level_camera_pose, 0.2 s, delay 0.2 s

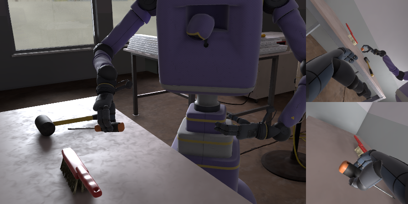R -152 371 900, 16 96 -22, -25 -17 -95, 27, tips 17 18 105, 26 61 107, 7 61 107. L 261 403 1005, -77 -14 63, 64 -9 76, 83, tips 17 11 104, 26 -92 107, 7 -92 107. Camera 1142, -1 31 95, 100 2 0
R462593475516596478475483405027t500500500i500500500m500500500 L565601501423486563564491576083t500500500i500500500m500500500

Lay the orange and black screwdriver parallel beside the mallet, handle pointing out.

R458593484522596484506483402012t503530490i500479492m500488496
